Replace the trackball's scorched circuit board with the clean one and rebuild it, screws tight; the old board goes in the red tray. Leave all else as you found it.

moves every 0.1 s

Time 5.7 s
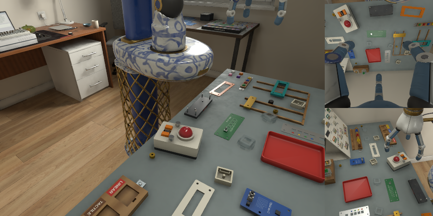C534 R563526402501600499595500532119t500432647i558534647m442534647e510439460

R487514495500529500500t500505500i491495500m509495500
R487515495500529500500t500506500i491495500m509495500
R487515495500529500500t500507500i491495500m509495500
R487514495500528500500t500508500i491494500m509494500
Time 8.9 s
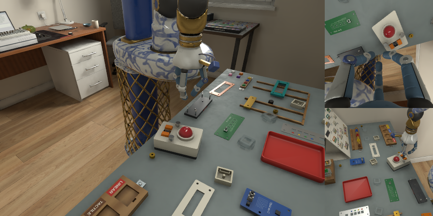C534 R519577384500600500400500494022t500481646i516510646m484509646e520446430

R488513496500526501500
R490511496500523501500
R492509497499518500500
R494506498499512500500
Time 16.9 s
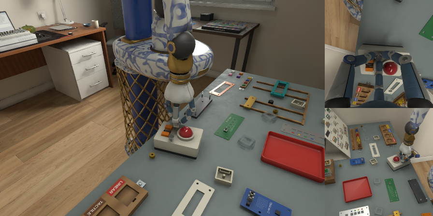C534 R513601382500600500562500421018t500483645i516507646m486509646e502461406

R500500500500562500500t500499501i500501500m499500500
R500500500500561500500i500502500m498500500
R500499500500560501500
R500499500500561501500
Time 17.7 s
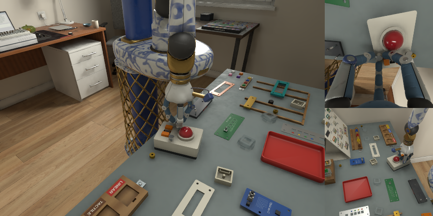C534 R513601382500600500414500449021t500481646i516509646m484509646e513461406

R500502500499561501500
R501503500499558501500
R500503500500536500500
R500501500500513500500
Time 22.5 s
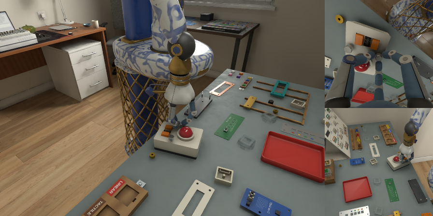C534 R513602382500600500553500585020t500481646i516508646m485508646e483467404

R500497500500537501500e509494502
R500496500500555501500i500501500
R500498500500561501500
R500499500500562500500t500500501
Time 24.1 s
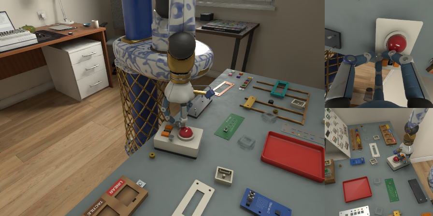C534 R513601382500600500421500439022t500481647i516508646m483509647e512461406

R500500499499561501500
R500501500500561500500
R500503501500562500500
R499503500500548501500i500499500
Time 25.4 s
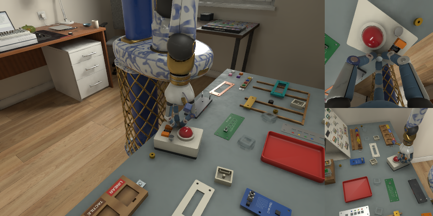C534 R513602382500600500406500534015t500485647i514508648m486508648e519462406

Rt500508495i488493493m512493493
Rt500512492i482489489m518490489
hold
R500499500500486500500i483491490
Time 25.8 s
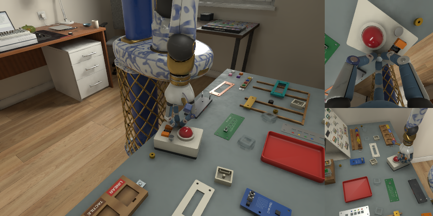C534 R513602382500600500405500532012t500487646i513507647m487507646e519462406

R500499500500462500500
R500499501500445499500
R500499500500439499500
R500499500500438499500
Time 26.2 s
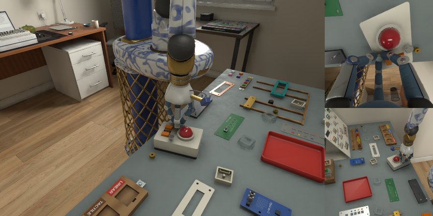C534 R513602382500600500410500456012t500487646i512507646m487507646e514461405

R500499500500438499500
R500499500500439499500
R500500500501439500500
R500500500501438500500
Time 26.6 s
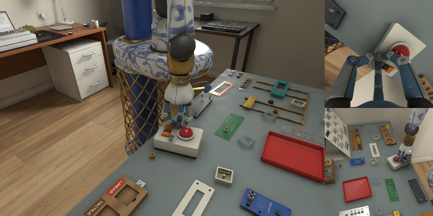C534 R513602382500600500479500402012t500486646i512507646m486506646e509461405

R500499500501438500500m519494490
R500499500500439499500
R500500500500439499500e480502499
R500500500501439500500
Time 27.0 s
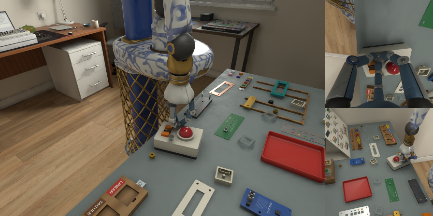C534 R513602382500600500563500423012t500486646i512507646m486506646e502462405

R500499500501438500500
R501499500501439499500
R501500500500438499500
R501500500500438499500
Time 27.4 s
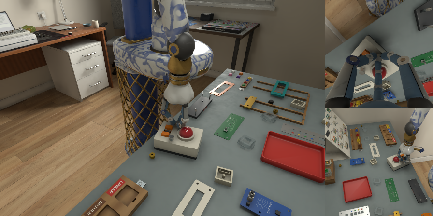C534 R513602382500600500600500502012t500486646i512507646m487505646e494463404

R502500500500439500500i485490491m519496491
R501500500501439500500e475509500
R501500501501439500500
R501500501501452499500i483493490m516494491
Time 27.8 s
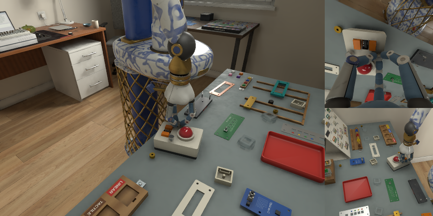C534 R513602382500600500563501578012t500486646i514505647m489508646e485467404

R501500501500476499500
R501500501500493500500
Ri482493490m515492491
hold
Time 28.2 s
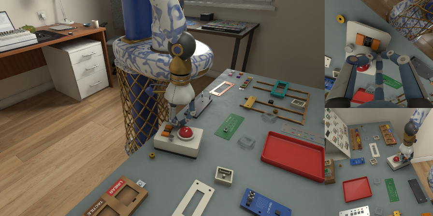C534 R513602382500600500552501586012t500486646i514506647m489507646e483467404

Rt500507497i490497495m507496496
Rt500501500i499500500m501500500
Rt500499500i501500500m499501500
Rt500498500i501501500m499501500
R500500501t500498499i501501499m498501499
Ri502502500m498501500
Rt500499499m498501500
Rt500499500i501501500
R500499500500514500500
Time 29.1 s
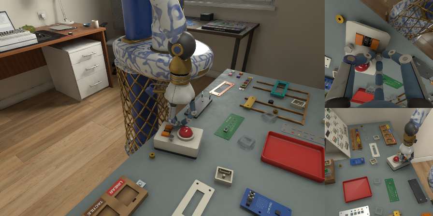C534 R513602382500600500552500585020t500482646i517508647m486509646e483467404

R500497500500538500500m499501500
R500496500500555500500i500501500m499500500
R500498500500561500500m498500500e518492501
R500499500500561501500i499502500
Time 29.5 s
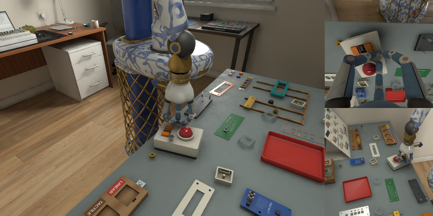C534 R513601382500600500595500533021t500482646i517508647m485510646e489464405

R500500500500562501500
R500500500500561501500
R500500500500561501500m499500501
R500500499500561501500
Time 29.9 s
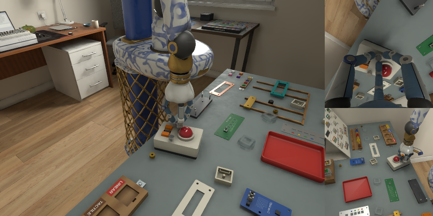C534 R513601382500600500584500446021t500482646i516510647m484509646e498462405

R500500499499562501500
R500500500499562501500
R500500500500562500500
R500499500500561500500
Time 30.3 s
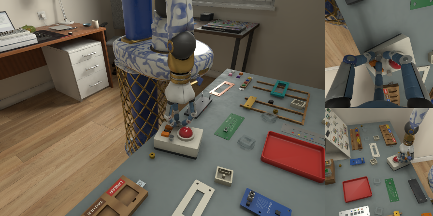C534 R513601382500600500509500400021t500482646i516510647m484510647e506461406

R500499500500561501500
R500500500499561501500
R500500500499561501500e510500501
R499500500500561500500
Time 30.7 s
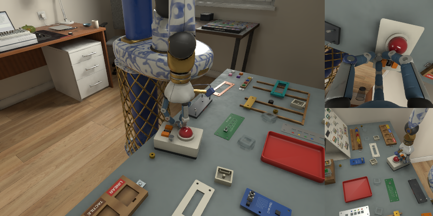C534 R513601382500600500428499430021t500482646i516509646m484510647e511460406

R500500500500562500500
R501501500499561501500
R501503500500561501500
R500503500500548500500
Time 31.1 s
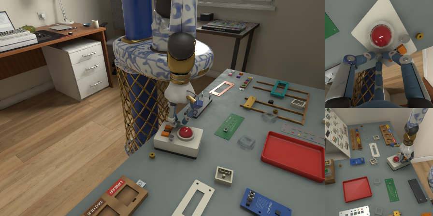C534 R514601382500600500400500502021t500482646i516510646m484510647e517461406

R499502500500524500500
R500500500
hold
hold
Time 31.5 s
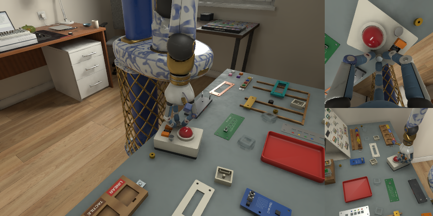C534 R513602382500600500406500534021t500482646i516510646m484510647e518462406

Rt500504500i496497500m505497499
Rm505497499
Rt500504500m504497500
Rt500504501i500500499m499500500
Rt500502499i496498498m504498498
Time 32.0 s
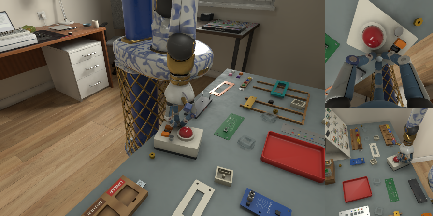C534 R513602382500600500406500533016t500486647i514508647m485508647e518462406

Rt500506496i489494494m511494494
Rt500510493i484491491m517491490
Rt500511494i483490490m517490490
R500500500500487500500i484491491m516491491
R500499500500463500500i484492491
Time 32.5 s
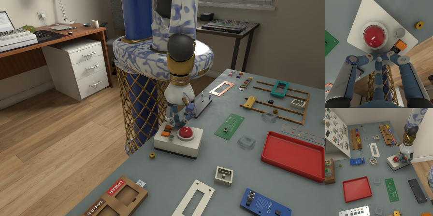C534 R513602382500600500402500520012t500486645i512507646m487506646e518462406

R500499500500446499500m517492491
R500500500500439499500
R500499500500439499500
R500499500500438500500
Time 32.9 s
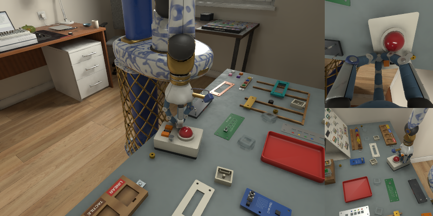C534 R513602382500600500416500446012t500486645i512507646m486506646e512461405

R500500500500439500500
R500500500501438499500i486491492m518494491
R500500500501439499500i488489492m519495490
R500500500501439500500
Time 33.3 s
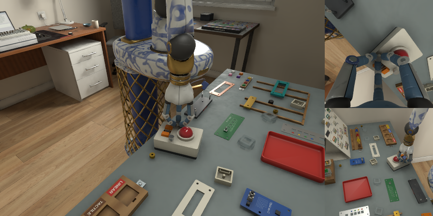C534 R513602382500600500501500400012t500486646i511507646m486505646e507461405

R500500500500438500500
R500500500501438499500
R500500500501439499500m519496490e477503499
R500500500500439499500
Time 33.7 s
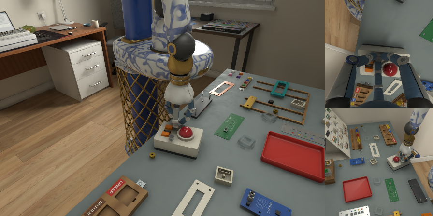C534 R513602382500600500579500439012t500486646i512507646m487506646e500462405

R500500500500439499500
R501500500500439500500
R501500500500439500500
R501500500501438500500
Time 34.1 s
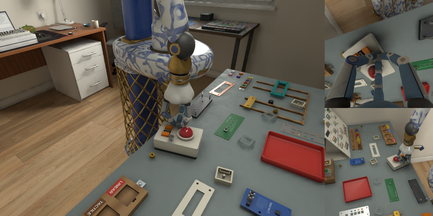C534 R513602382500600499599500513012t500486646i512507646m487506646e492464405

R501500500501438500500e473509499
R501500500501438499500
R501500500500452499500
R501500500500476500500
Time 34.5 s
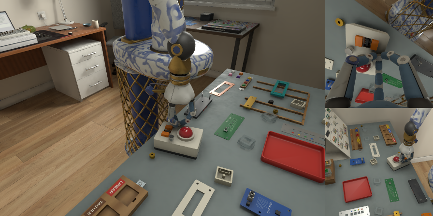C534 R513602382500600500554500584012t500486646i513506646m488507646e482467404

R501500501500494500500
hold
Rt500512494m516494491
Rt500506497i492496496m508497496
Rt500499500i499500500m500499500
Ri501501500m499500500
R501500500t500499500i501501500m499501500
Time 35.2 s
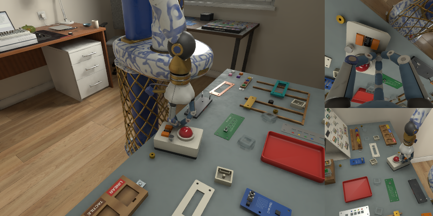C534 R513602382500600500553500585015t500484646i515506647m487507646e482467404

Rt500499500i501501500m499502500
hold
Rm499501500
Ri500501499
R500499500500513500500
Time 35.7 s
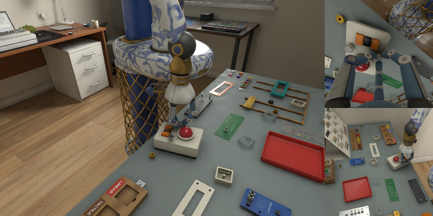C534 R514602382500600500553500585018t500483646i516507647m486509646e482468404

R500497500500537500500
R500496500500555501500
R499498500500561501500
R499499500500561501500i501500501
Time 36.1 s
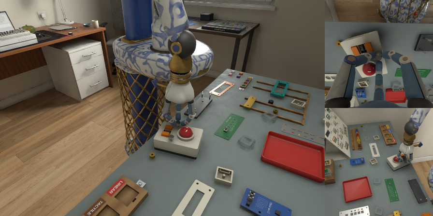C534 R513601382500600500595500533019t500483646i516508646m486509646e489464405

R500500500500562500500e519494501
R500500500499562501500t500499500i501501500m499500500
R500500500499562501500i500501500
R500499500500561501500m498501500
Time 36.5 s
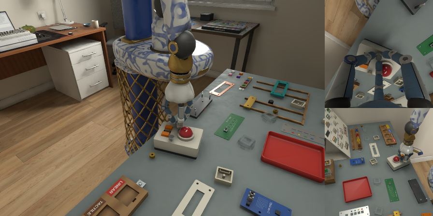C534 R513601382500600500584500446020t500482646i517508646m485509646e498462406

R500499500500562500500t500499500
R500500500500561500500
R500500500500562501500
R500500500500561501500
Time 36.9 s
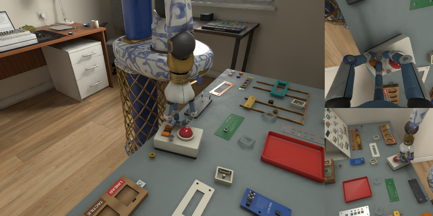C534 R513601382500600500510500400022t500481646i517509647m484510646e505461406

R500500500499561501500
R500500500499561501500
R500499500499562500500e510499501
R500500500500562500500i500502500
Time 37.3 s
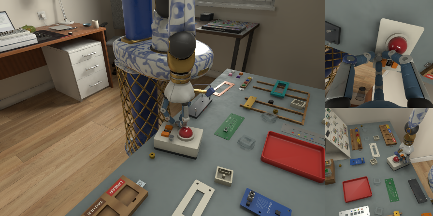C534 R513601382500600500428500430021t500481646i516508646m484510646e511460406

R500500500500562500500
R501501500500560501500
R500503500500561501500
R500503500500547501500
